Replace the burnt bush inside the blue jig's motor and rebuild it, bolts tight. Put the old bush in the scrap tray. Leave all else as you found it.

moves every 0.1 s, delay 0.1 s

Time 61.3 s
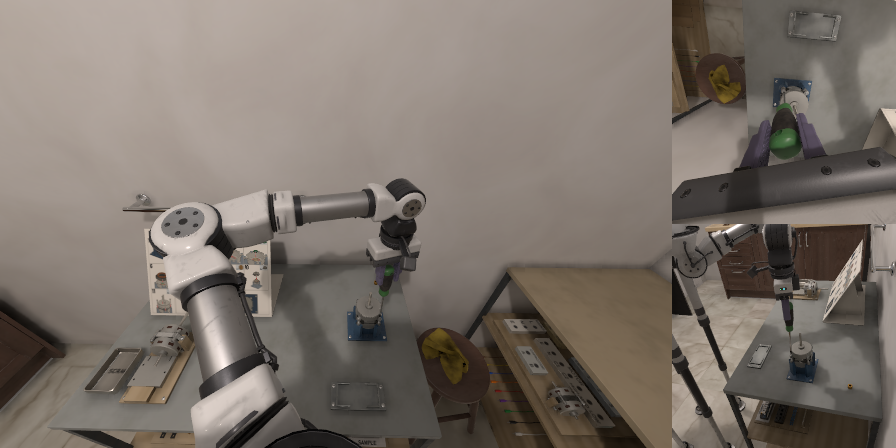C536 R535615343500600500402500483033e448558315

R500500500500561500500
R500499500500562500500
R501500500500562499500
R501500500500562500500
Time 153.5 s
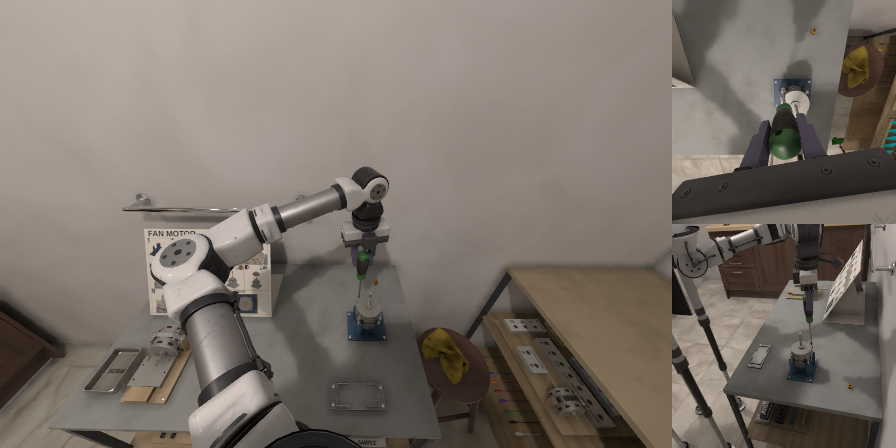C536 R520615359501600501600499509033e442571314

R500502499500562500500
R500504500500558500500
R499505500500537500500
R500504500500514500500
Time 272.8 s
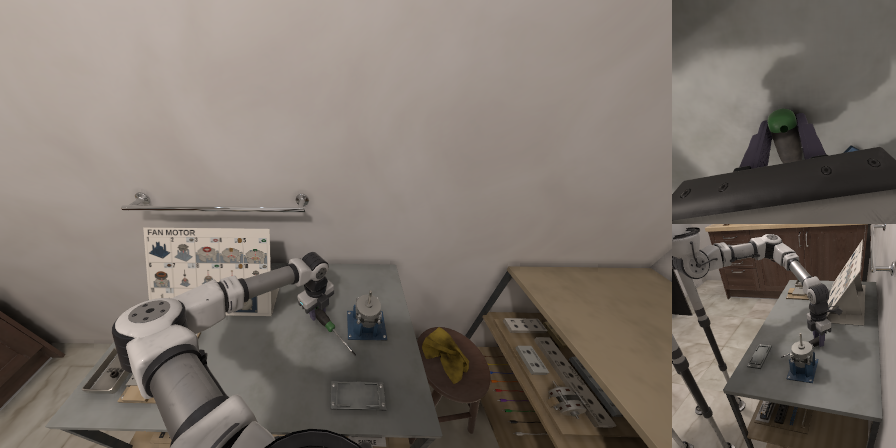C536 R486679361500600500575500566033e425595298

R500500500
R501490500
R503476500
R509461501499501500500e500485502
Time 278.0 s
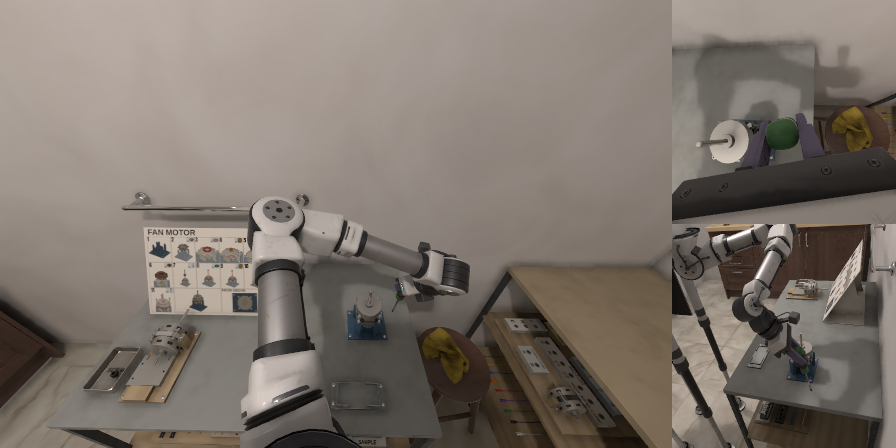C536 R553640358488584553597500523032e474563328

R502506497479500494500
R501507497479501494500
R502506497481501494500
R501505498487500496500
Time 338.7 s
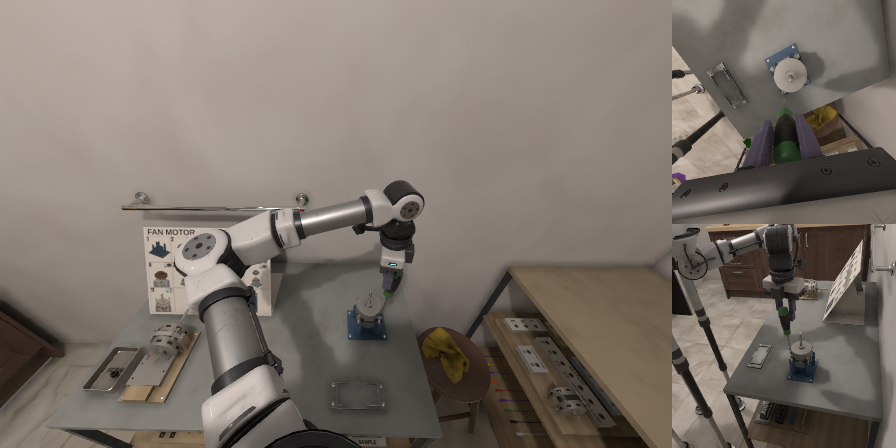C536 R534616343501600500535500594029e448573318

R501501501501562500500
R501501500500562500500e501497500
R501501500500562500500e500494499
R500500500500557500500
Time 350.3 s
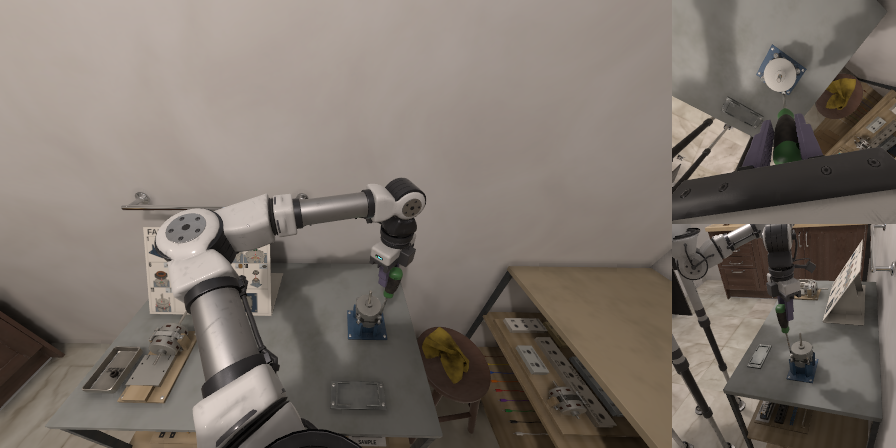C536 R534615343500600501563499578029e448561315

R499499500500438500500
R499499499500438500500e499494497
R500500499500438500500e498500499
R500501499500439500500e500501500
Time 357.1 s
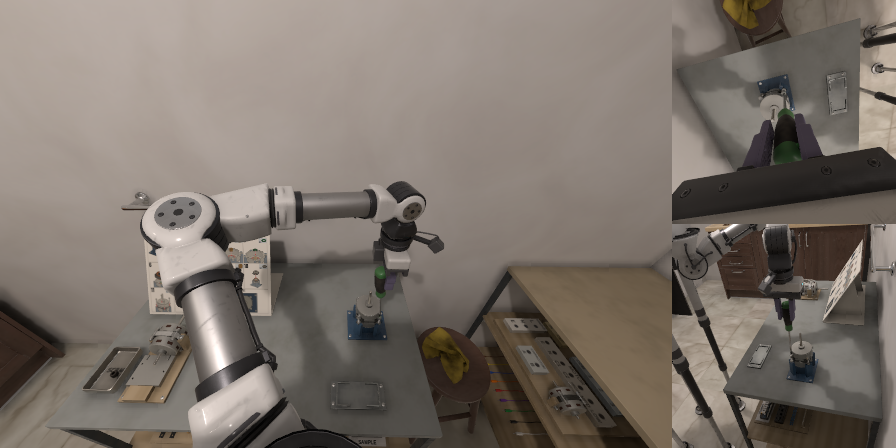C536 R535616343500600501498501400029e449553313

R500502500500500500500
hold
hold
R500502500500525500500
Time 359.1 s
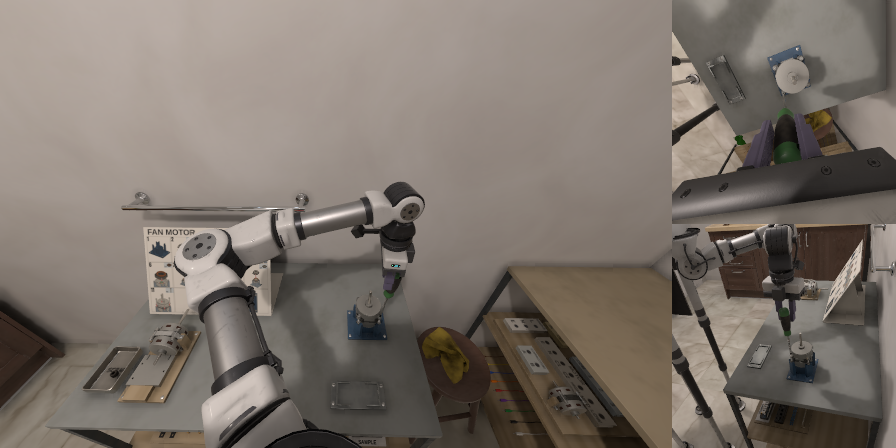C536 R535617343501600500524500597029e448573319

R500501500501562500500
R501501500501562500500
R501501500500562500500e500494499
R501501501500562500500
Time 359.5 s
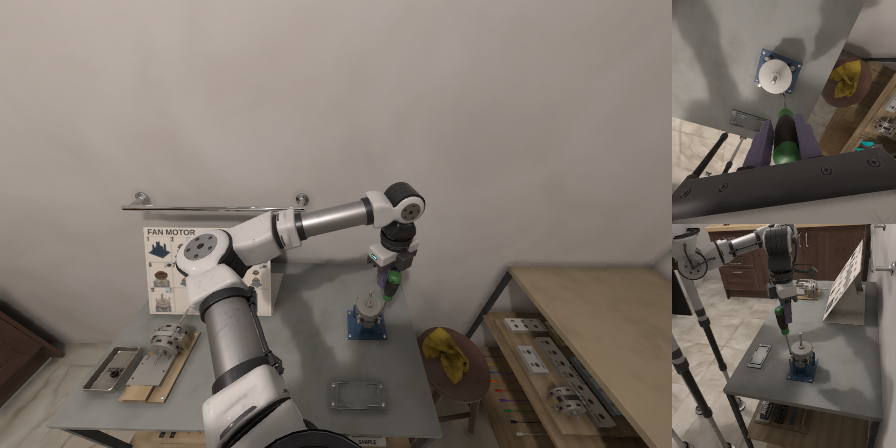C536 R535617343500600500591500542029e448574319

R500500501500558500500
R500496500500537500500
R500493500500510500500
R500493500501477500500
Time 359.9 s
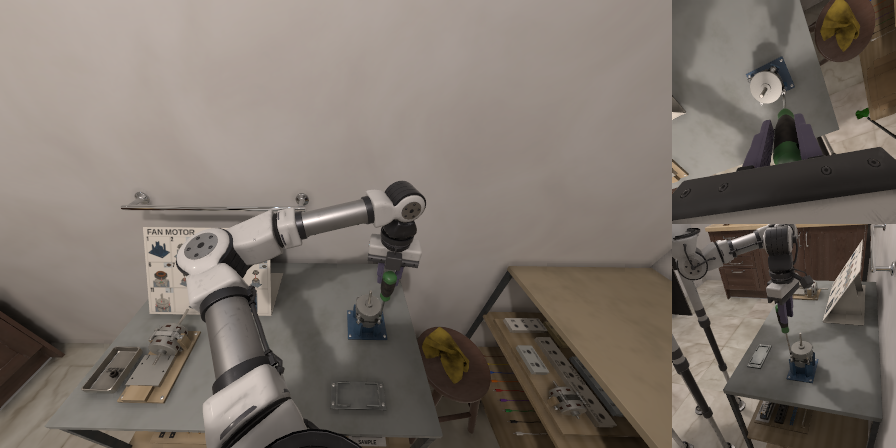C536 R535616343500600500597500478029e448573319

R500497500500452500500
R499500500500440500500
R499500500500439500500
R499500500500439500500
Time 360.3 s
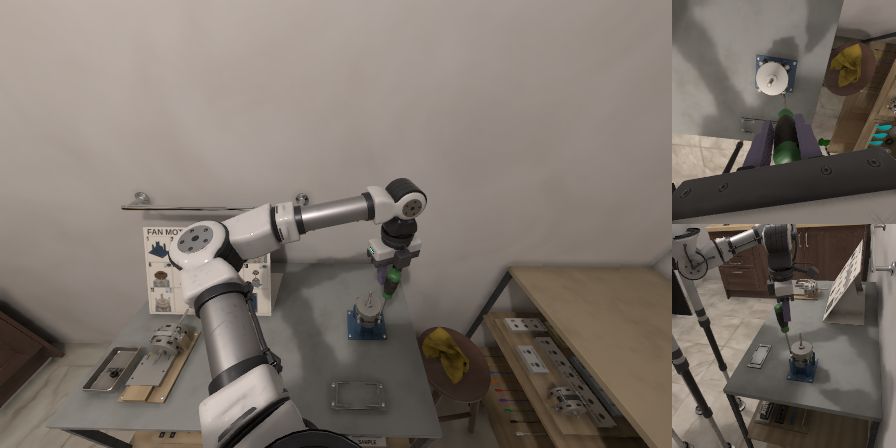C536 R535615343500600501590500543029e448569318

R500499500500438500500
R500500500500438500500
R499500500500438500500e499490496
R499500499500438499500
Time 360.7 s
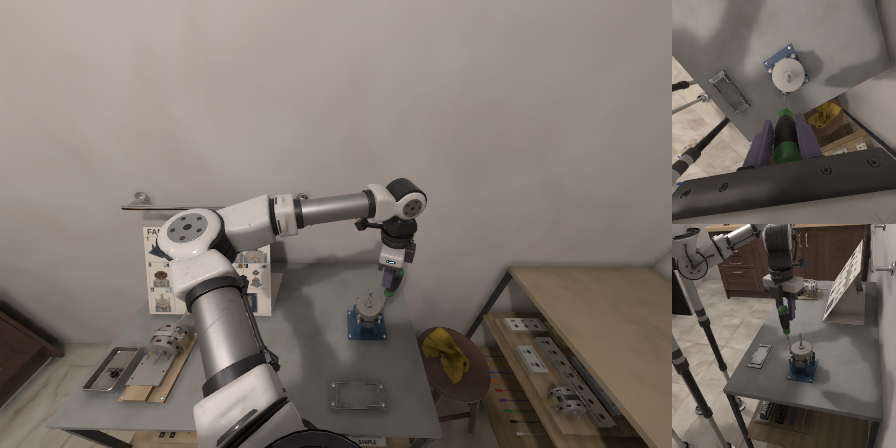C536 R535615343500600501523499597029e448561316

R499500499500438500500
R500499500500438500500
R501499500500438500500e501495499
R500500499500438500500e500500500
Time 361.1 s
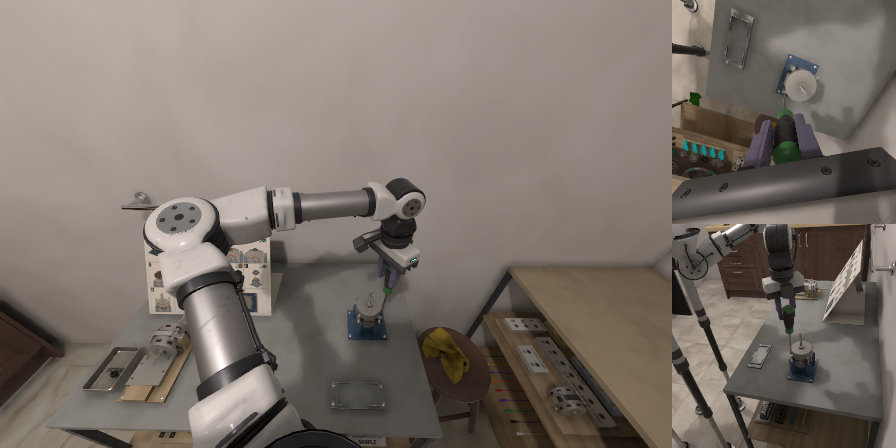C536 R534615343501600501438500578029e448555313

R500501499500438500500e500502501
R500500500500438501500e501501501
R501499500500438500500e501497499
R501500500500438500500e501500500
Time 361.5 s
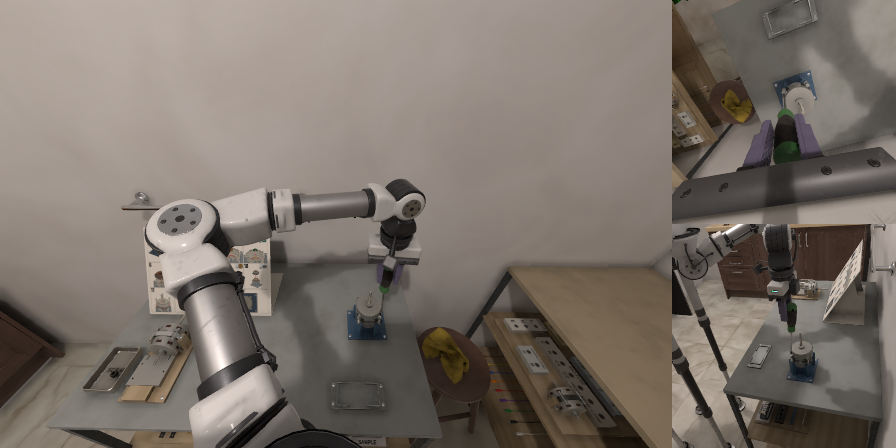C536 R535615343501600500400501500029e448556314

R500500500500438501500e500504502
R501500500500438501500
R501500500500438500500e500500500
R500501500500438500500e500501500
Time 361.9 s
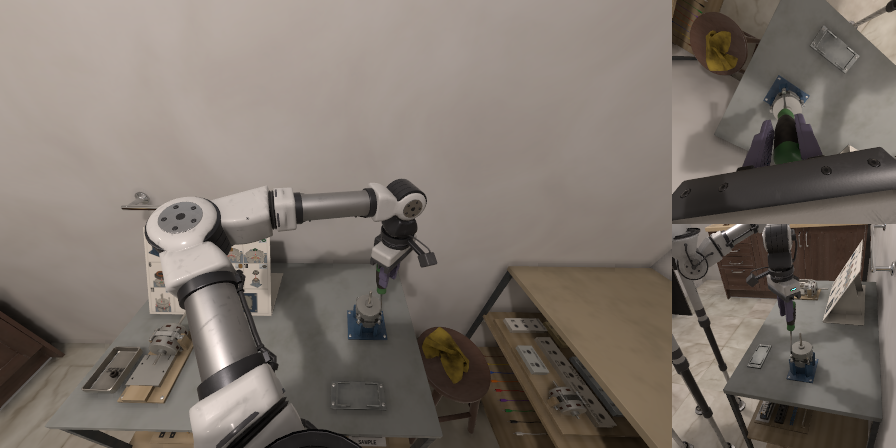C536 R535615343500600501438501422029e448555313

R500503500500443500500
R500505500500463501500
R500504499
R500503500500498500500
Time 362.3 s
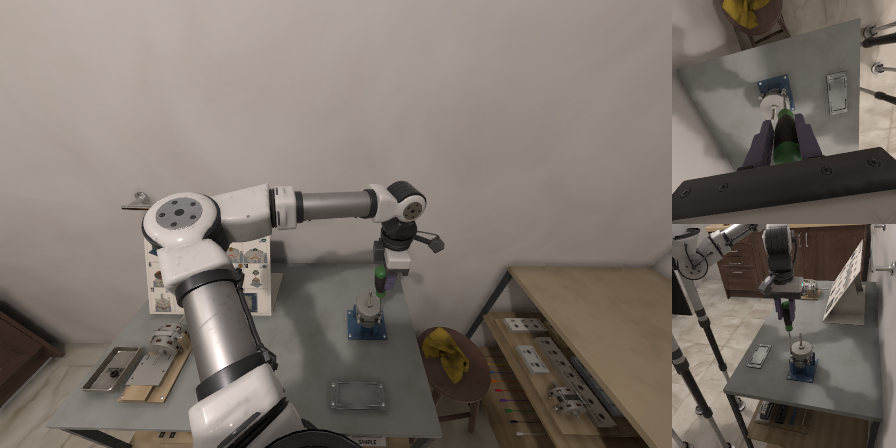C536 R535616343500600500498500400029e449553313

hold
hold
hold
R500502500500524500500
R500503500500548499500e495519505
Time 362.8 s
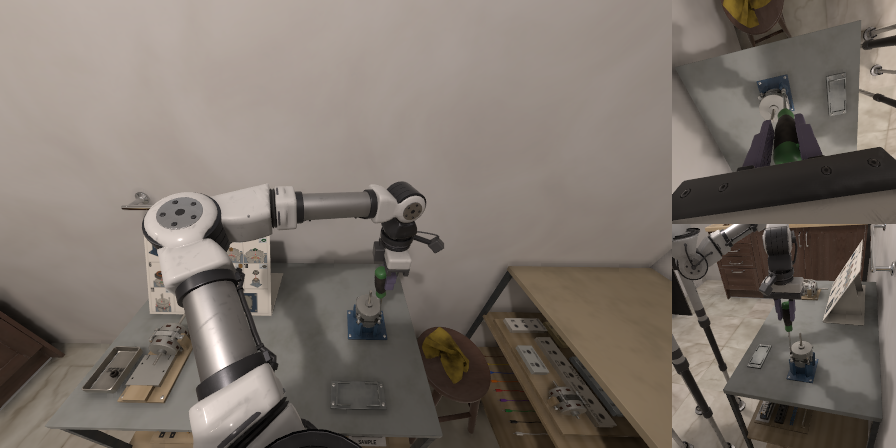C536 R535616343500600500499500400029e449553313

R500502499500559499500
R499502500500560500500
R500502500500560500500
R500502500500560500500
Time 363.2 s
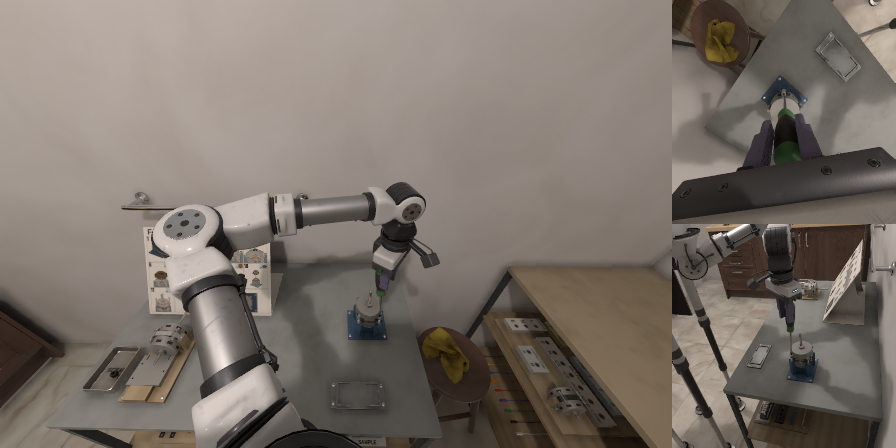C536 R535617343500600501431501428029e448560315

R499502500500561499500e497521504
R499502500500561499500
R500502500500560499500
R500502500500560500500
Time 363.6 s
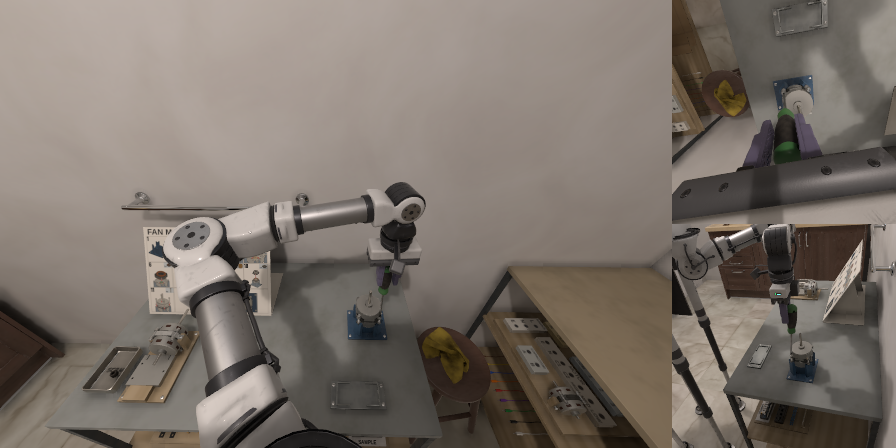C536 R534617343500600501400500506029e447567317

R500502500499561500500
R500502501499561500500
R500502501499560500500e500504501
R500502501500560500500e499497499
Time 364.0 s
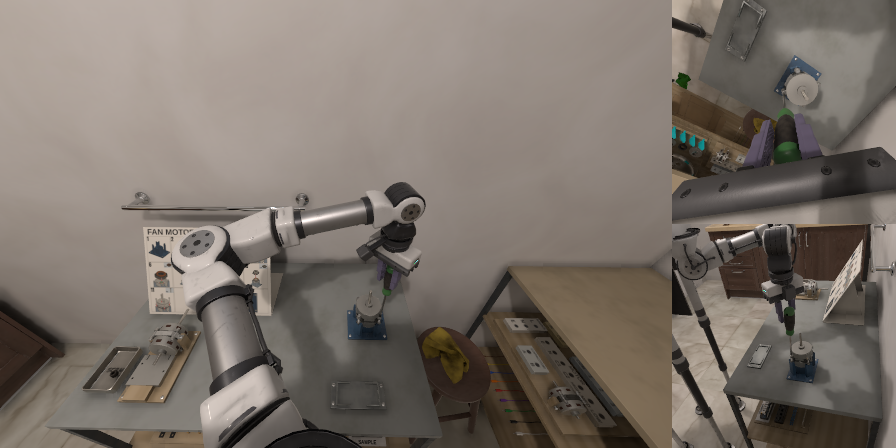C536 R534617343500600501440499580029e448572318

R500502500500560500500
R500501501500561500500
R500501501500561500500e500500500
R500502501500561500500e500495499
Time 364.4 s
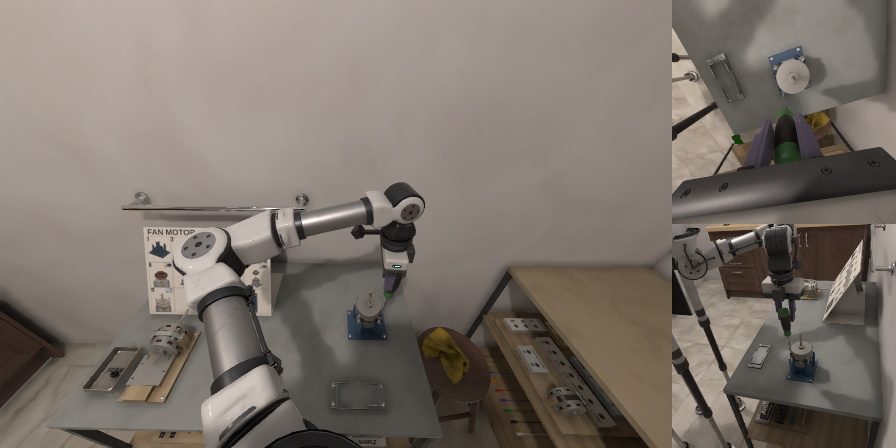C536 R535617343501600501521499598029e448573319

R500501500501560500500
R500501500500560500500
R501501500500560500500e501497500
R501501500500560500500
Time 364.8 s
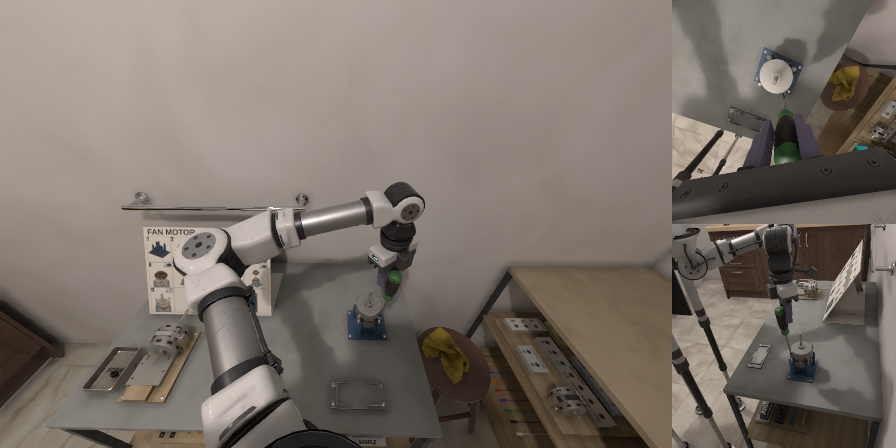C536 R535617343501600501588499548028e448573319

R500501500500560500500e501503501
R500501500500561500500
R500501500500560500481e500494499
R500500499500546500500
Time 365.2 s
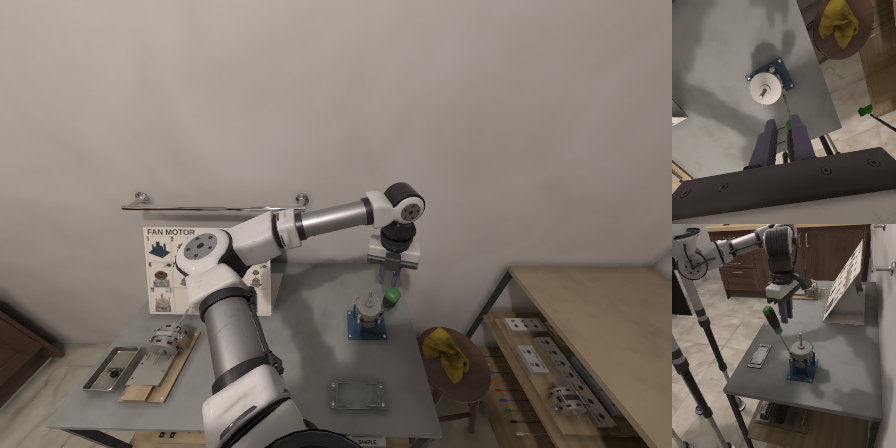C536 R535617343501600500593499464019e448574319

R500500499500523500500
R500501500500506500500
hold
hold
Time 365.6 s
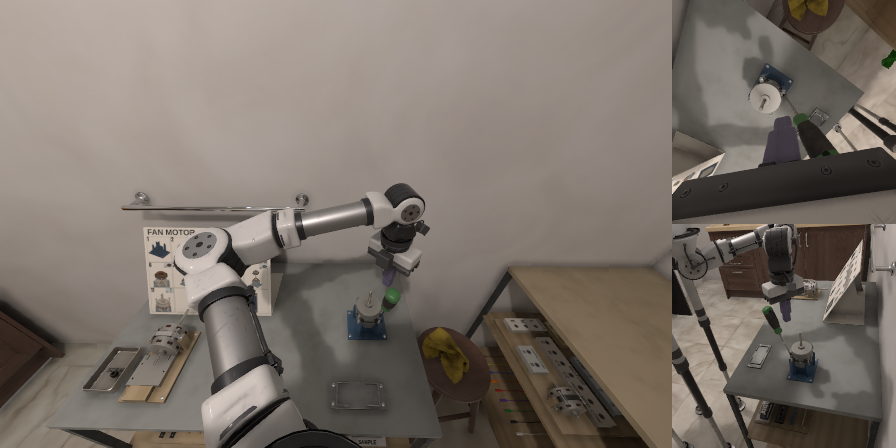C536 R535618343501600500570500429000e448573318

R500482501500500500500
R501465502500500500540
R501462501500496499540
R501469498501491498540
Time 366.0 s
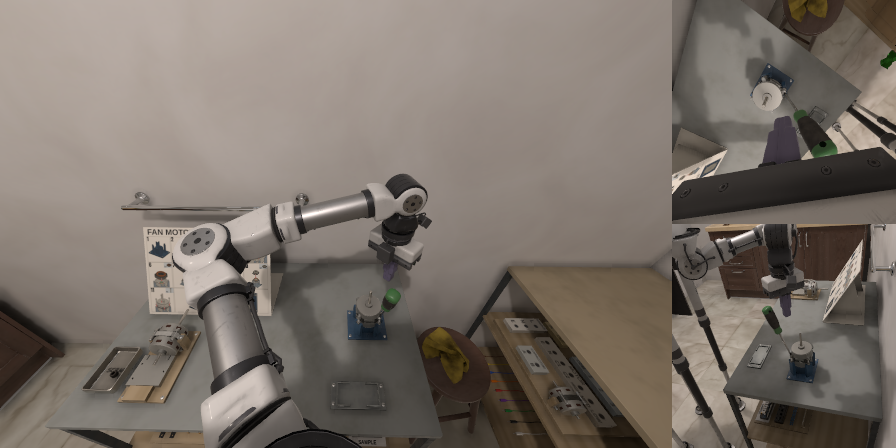C536 R535610344501600500570500429000e449569318

R501479493502478496540
R501487487502465494540
R501493484503456492540
R501497482504452492529
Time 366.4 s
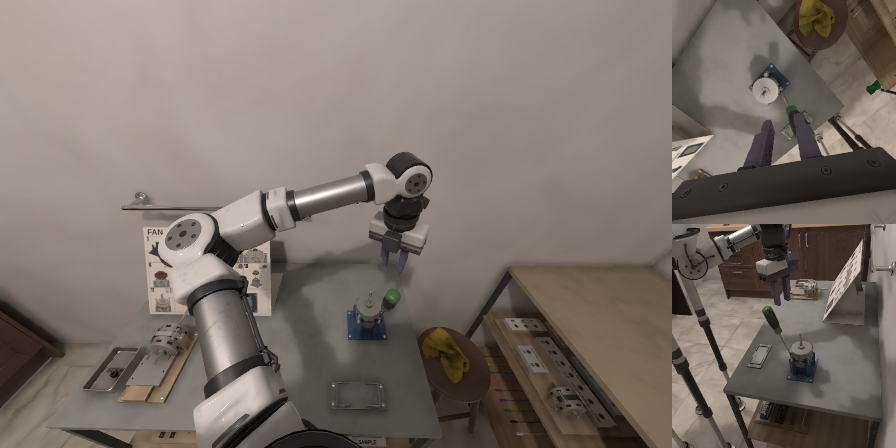C536 R535601341506600504588497453035e447563315

R500500482504452492500
R500502483505454493500
R499504484506456495500e495483488
R499506483507457496500e501489496
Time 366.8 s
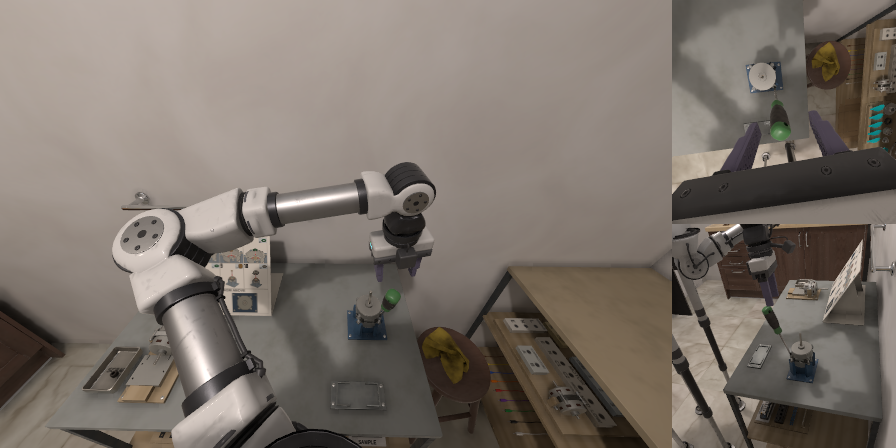C536 R536600334511598516597486518064e441556308

R498507483507457496500e506493502
R497507485507460497500e511496507
R498505490505473498500e509497506
R500502495502488499500e505498503
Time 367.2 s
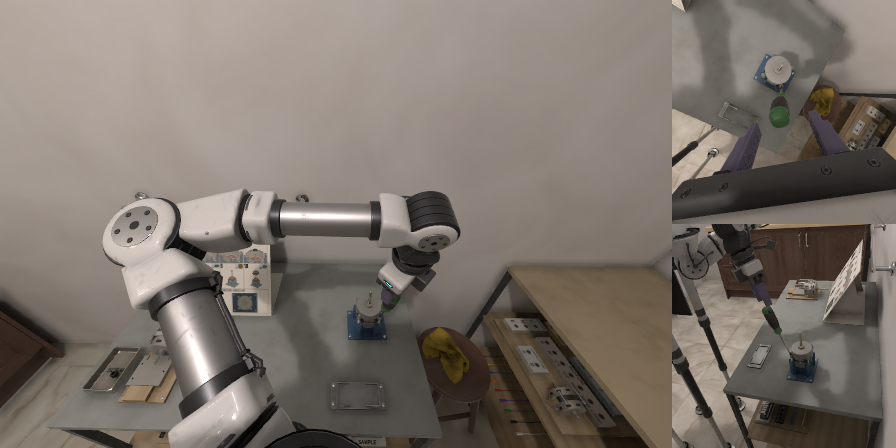C536 R535603327502595531569477568064e443552308

hold
R500500500
R500500500500500500500
hold
R500500500
hold
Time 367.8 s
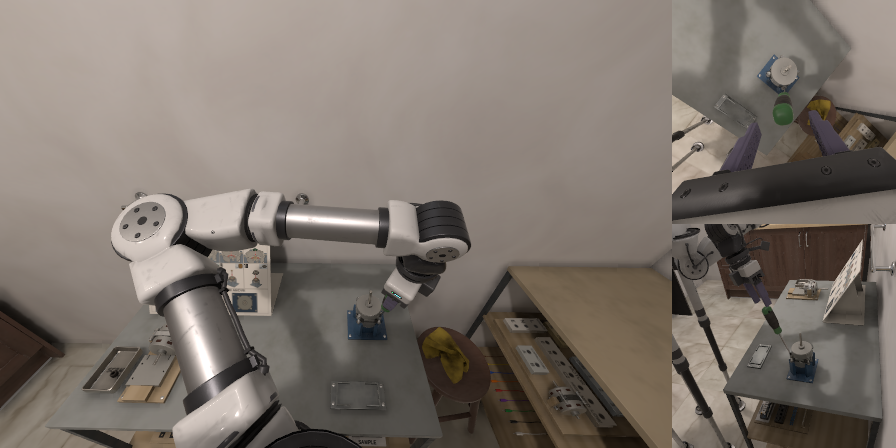C536 R535603325500595532561474575064e444551309

hold
R500500501
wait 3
R499511504
R499521507
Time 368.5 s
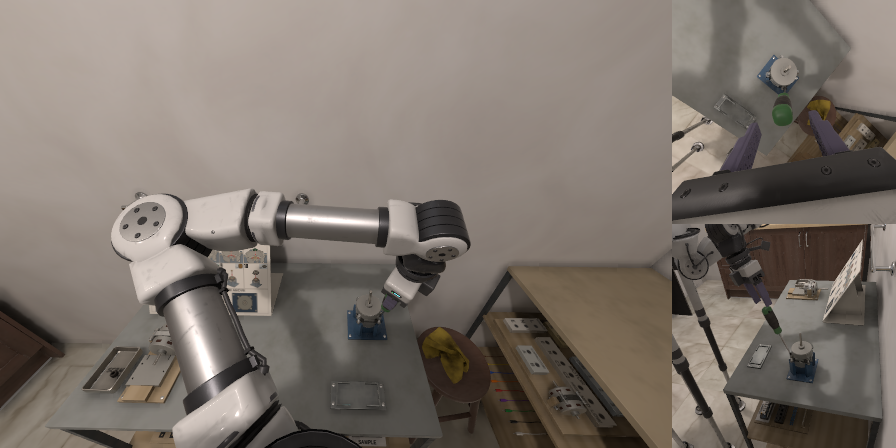C536 R535603326500595532561474575064e444551309

R499526509
R499525509
R499524508
R500521507
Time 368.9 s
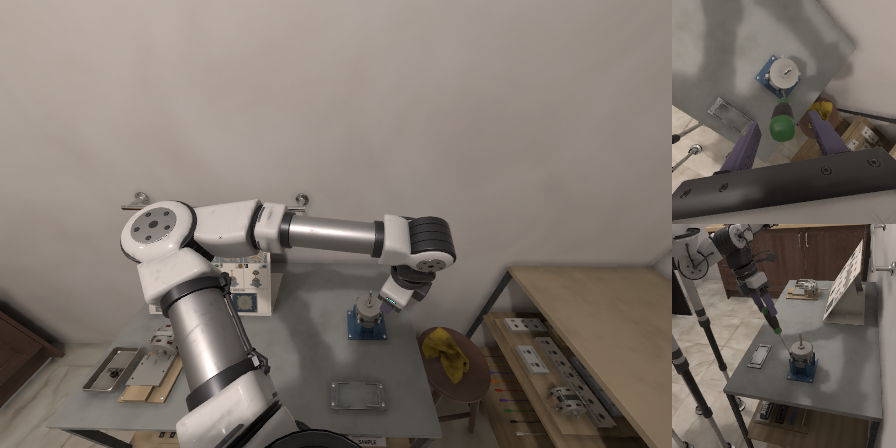C536 R534613329499595532561475575064e444555310

R500513504
R500505502
hold
hold
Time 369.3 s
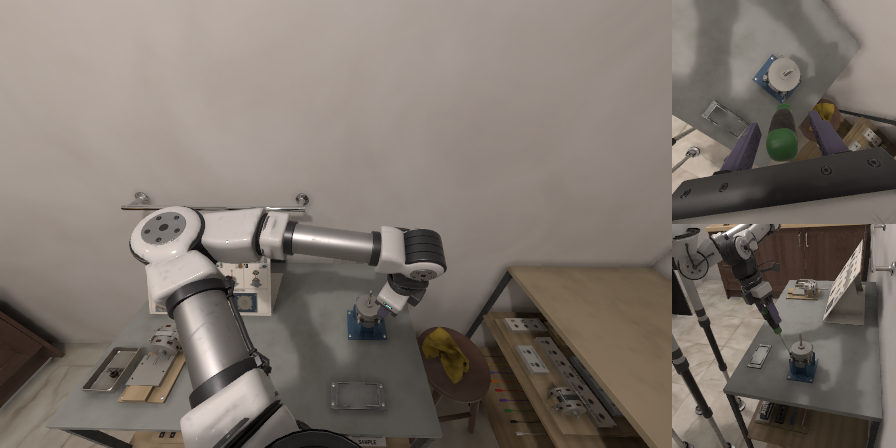C536 R534619331500595532561475575064e444558311

R499500500499500498500
R499500500499501497460
R500500500499501497460
R500500500500501499460
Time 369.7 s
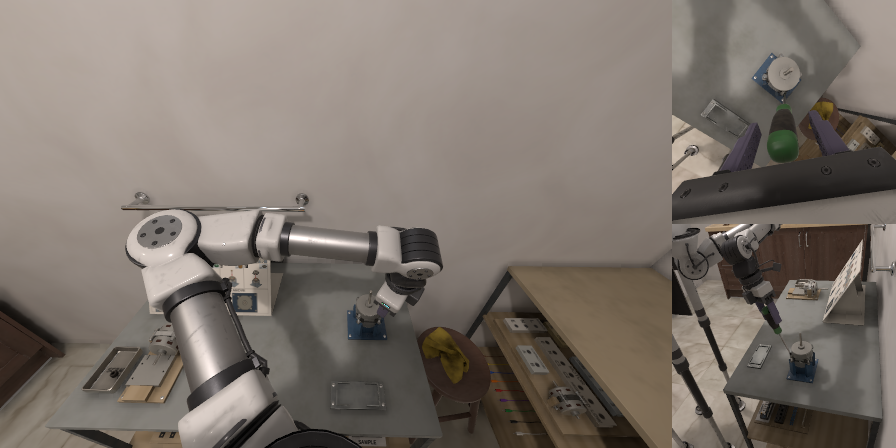C536 R534619331502595532561474575064e442559311

R500500501500500500500
hold
R500500500500500500460
R500500500500500500462
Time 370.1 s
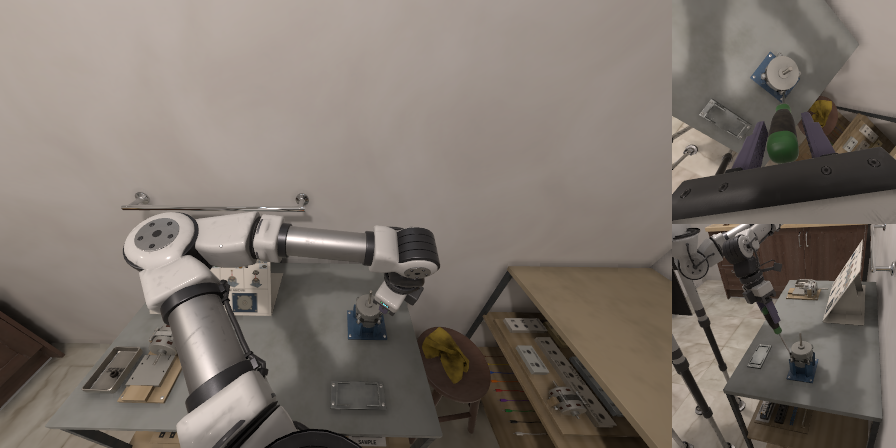C536 R534619331503595531561473575038e441560310

hold
hold
R500499502498500500500
R500498505495500500500
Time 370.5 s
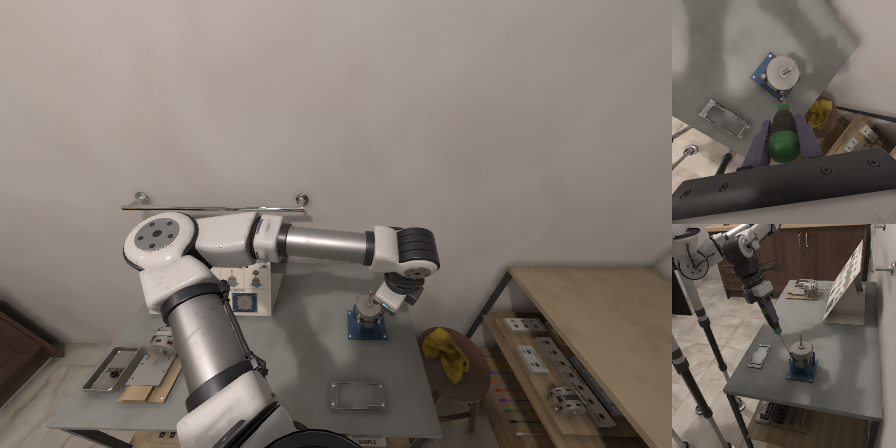C536 R534619331503595531561473575029e442560310

R500497509493500500500
R501497512491500501500
R501497514490500501500
R501497514489500501500
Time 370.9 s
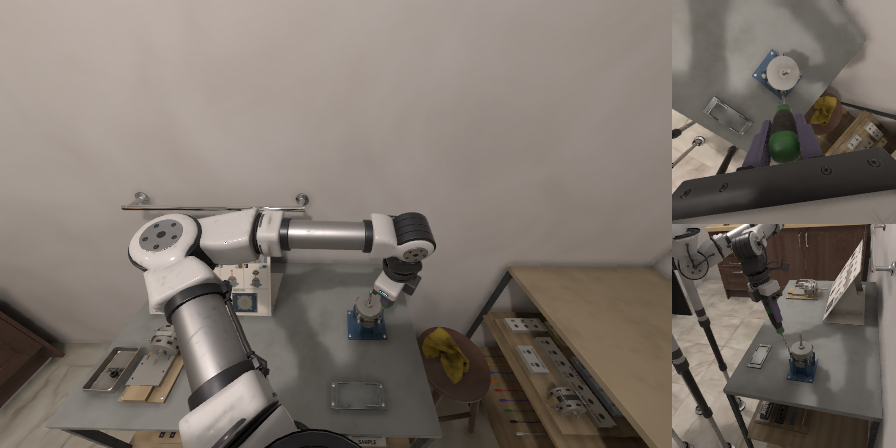C536 R534618335502598522561481577029e442561312

R500498514490500501500
R500499513491500501500
R500499511493500501500
R500499508495500501500
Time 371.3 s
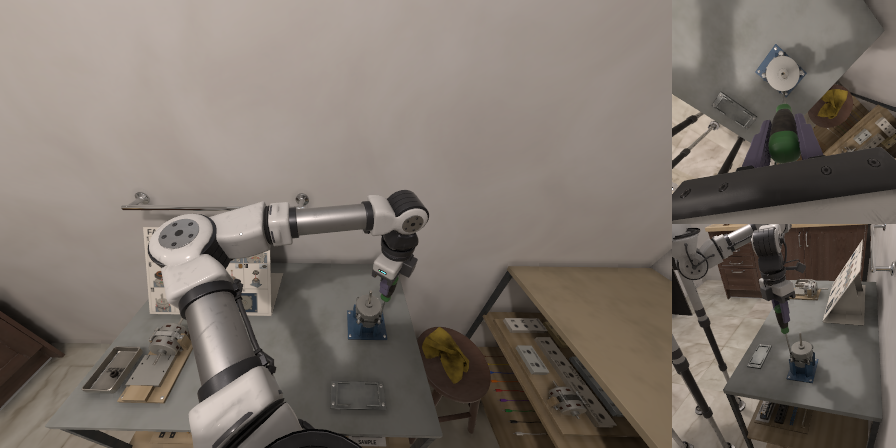C536 R534617341501600507561494579029e446563315

R500499505497500501500
R499500503
R499500502
hold
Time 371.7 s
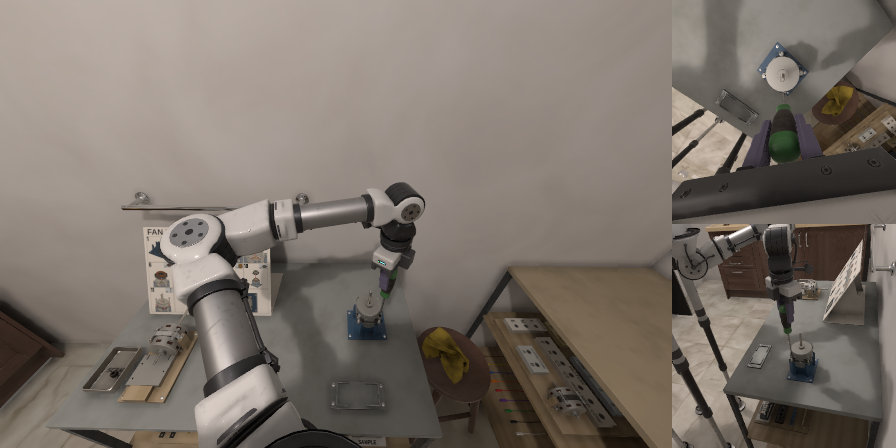C536 R535617343501600501561499579029e447564316

hold
hold
R500501500501524501500
R500502500501545500500
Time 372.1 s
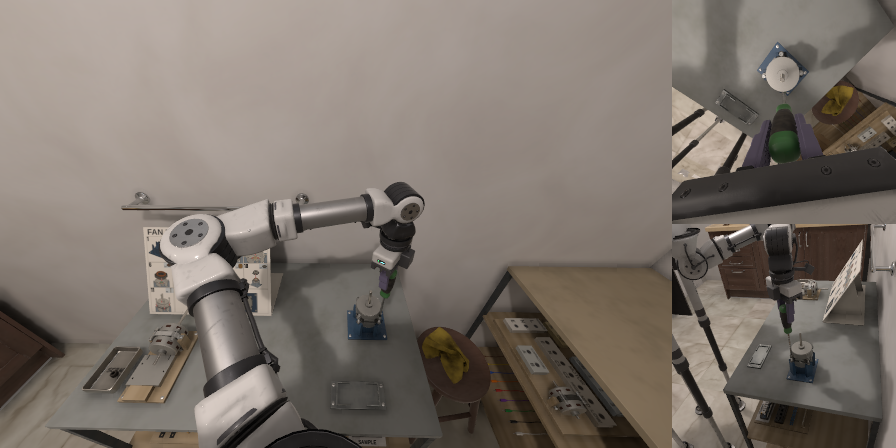C536 R534617343501600500564499577029e447564316

R500503500501536500500
hold
R500502501501503501500
hold
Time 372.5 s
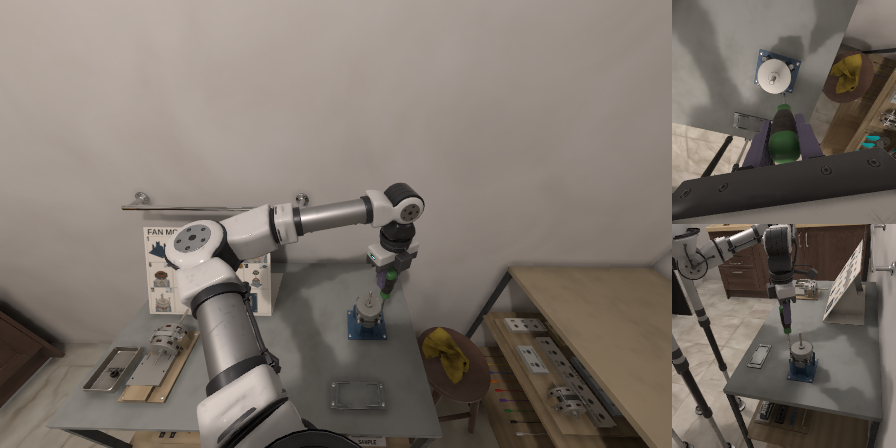C536 R535617343501600500589499545029e447568317

R499502501
R499502501501503500500
R499502500501523500500
R500502500501545501500
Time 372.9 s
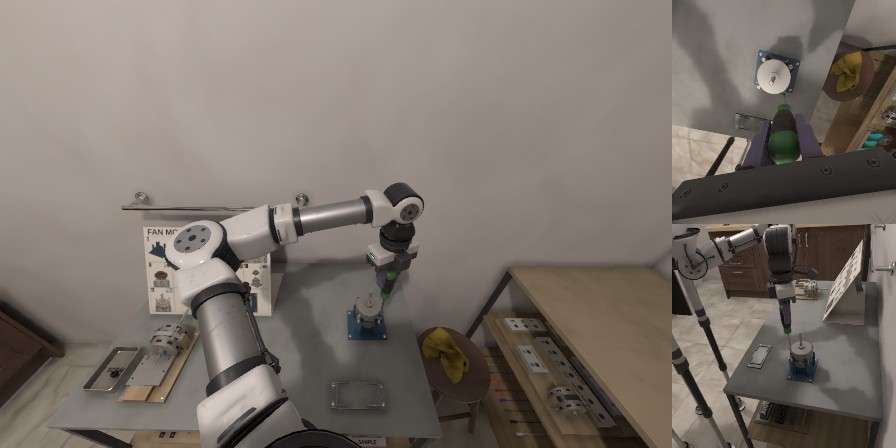C536 R534617343501600500592499540029e447568317

R500502500501556501500
R500502501501554501500
R500502501501535500500
R500502501501514500500
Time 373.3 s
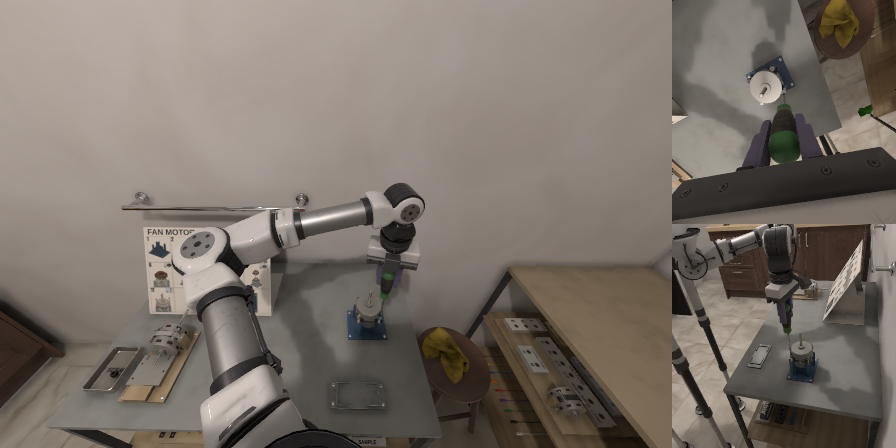C536 R534617343500600500595500468029e447572318

hold
hold
R500502501501521500500
R500502501501541500500
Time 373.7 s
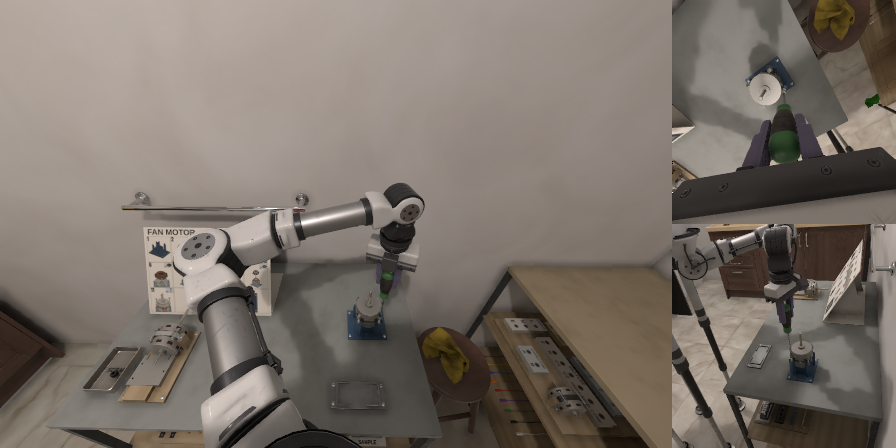C536 R534617343501600500592500460029e447573318

R500502501501550500500
R500501500501548500500
R500501500501531500500
R500501500501513500500
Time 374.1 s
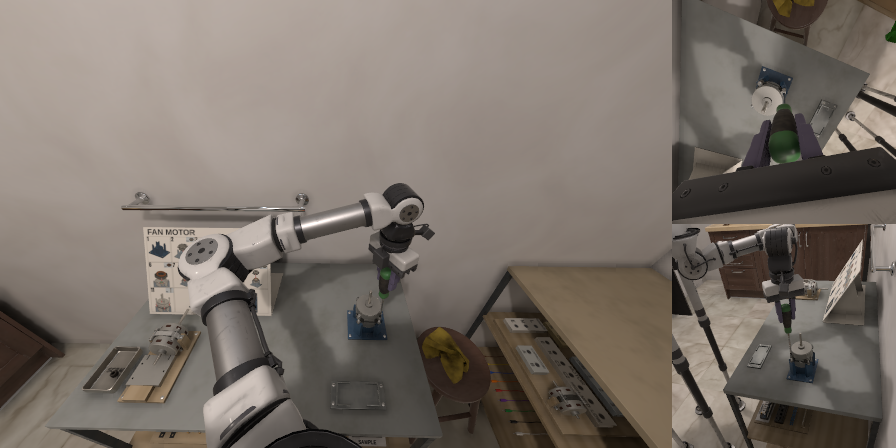C536 R534617343501600501548500412029e448577319

hold
R500501501
R500500501
R500497500
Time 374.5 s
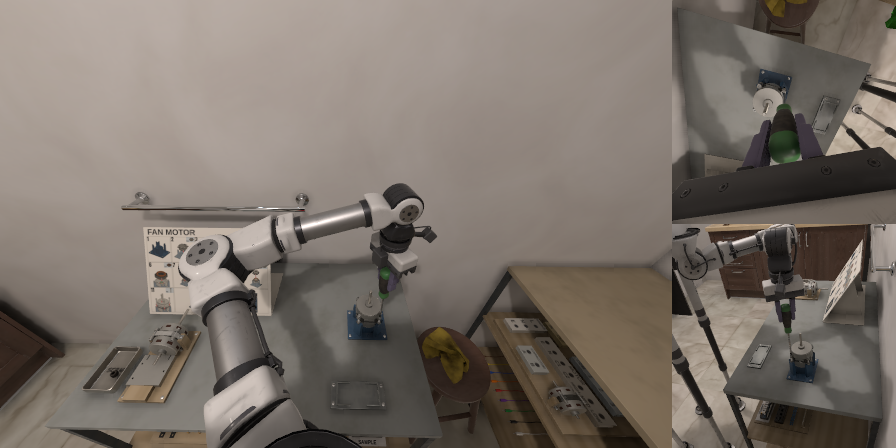C536 R534617343501600501544500410029e448577319

R500493500501496501500
R500492500501475500500
R500495499500452500500e498472494
R500499499500441500500e497467492
